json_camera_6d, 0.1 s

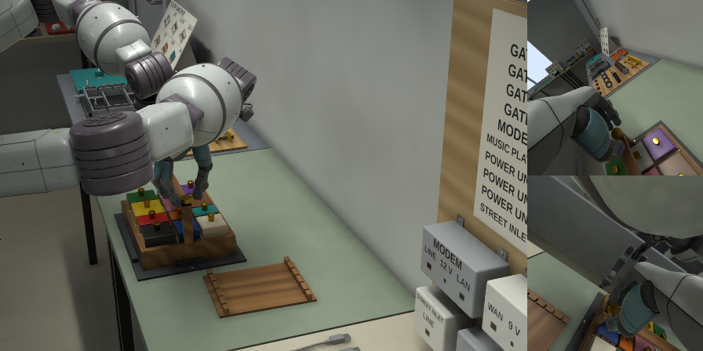R -164 38 1644, 2 92 40, -94 16 -31, 28, tips 21 34 153, 34 82 155, 9 82 154. L -248 -59 1869, 2 92 40, 25 38 -89, 29, tips 21 -34 153, 34 -83 154, 10 -83 154. Base. Camera 1708, -2 -92 -40
{"right": {"position": [-0.164, 0.038, 1.644], "rotation": [0.351, 0.364, -0.863, -0.936, 0.156, -0.315], "gripper": 0.028, "thumb": [0.021, 0.034, 0.153], "index": [0.034, 0.082, 0.155], "middle": [0.009, 0.082, 0.154]}, "left": {"position": [-0.248, -0.059, 1.869], "rotation": [0.968, -0.119, 0.221, 0.251, 0.380, -0.890], "gripper": 0.029, "thumb": [0.021, -0.034, 0.153], "index": [0.034, -0.083, 0.154], "middle": [0.010, -0.083, 0.154]}, "base": [0.000, 0.000, 0.000]}

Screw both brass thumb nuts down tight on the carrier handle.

{"right": {"position": [-0.164, 0.038, 1.644], "rotation": [0.342, 0.366, -0.866, -0.939, 0.153, -0.307], "gripper": 0.020, "thumb": [0.021, 0.040, 0.153], "index": [0.034, 0.076, 0.155], "middle": [0.009, 0.077, 0.154]}, "left": {"position": [-0.248, -0.058, 1.869], "rotation": [0.968, -0.119, 0.221, 0.250, 0.380, -0.891], "gripper": 0.022, "thumb": [0.021, -0.039, 0.153], "index": [0.034, -0.079, 0.154], "middle": [0.010, -0.079, 0.154]}, "base": [0.000, 0.000, 0.000]}
